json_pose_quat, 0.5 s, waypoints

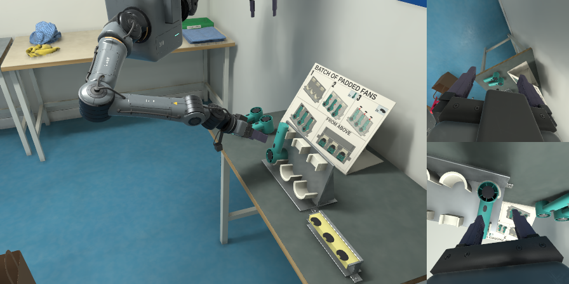R 547 -232 129, 64 54 -55, -76 56 -33, 62. L 381 397 407, 13 -13 -98, 99 3 13, 94. Base. Camera 783 -1246 788, -31 77 -55, 93 37 0
{"right": {"position": [0.547, -0.232, 0.129], "rotation": [0.469, -0.464, 0.748, 0.068], "gripper": 0.062}, "left": {"position": [0.381, 0.397, 0.407], "rotation": [0.090, 0.698, 0.710, -0.001], "gripper": 0.094}, "base": [0.000, 0.000, 0.000]}

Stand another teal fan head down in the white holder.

{"right": {"position": [0.506, -0.177, 0.129], "rotation": [0.392, -0.778, 0.471, -0.139]}, "left": {"position": [0.381, 0.398, 0.407], "rotation": [0.090, 0.698, 0.710, 0.000]}}
